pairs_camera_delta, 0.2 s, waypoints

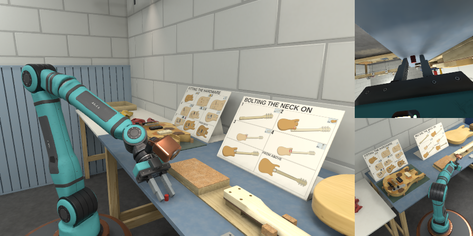R -35 236 721, 50 72 -47, 78 -14 61, 31. Camera 405, 0 -98 -22

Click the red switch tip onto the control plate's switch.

position x=+0 y=+0 z=+0 grip=-31
